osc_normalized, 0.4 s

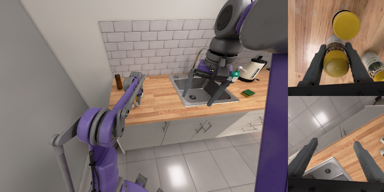R 350 0 1304, 0 0 -100, 0 100 0, 80. L 459 359 977, 0 0 -100, 53 84 0, 42. Camera 29 42 1569, 61 36 -71, 52 -86 0

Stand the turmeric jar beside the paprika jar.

[0.000, 0.000, 0.000, 0.000, 0.000, 0.000, -1.00, -0.021, 0.027, -0.076, 0.000, 0.000, 0.000, 0.20]
